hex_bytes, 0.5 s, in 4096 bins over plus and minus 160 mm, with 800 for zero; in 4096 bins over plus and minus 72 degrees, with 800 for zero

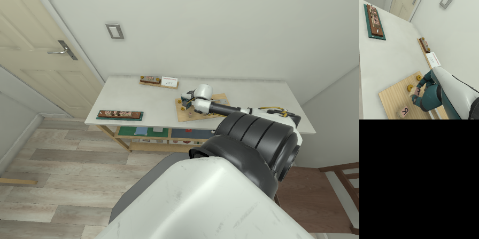R 41 615 485, -1 100 2, -60 -2 80, 8, tips 15 29 124, 15 61 125, 7 44 69, -10 40 60, -21 40 55. Base. Head -43 58. Camera 708, 0 85 52, 100 0 0

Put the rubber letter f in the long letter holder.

528A5A7F07757A7A5CFFF8008008008008008008028027D080280D7D97F98057E3800800800800800
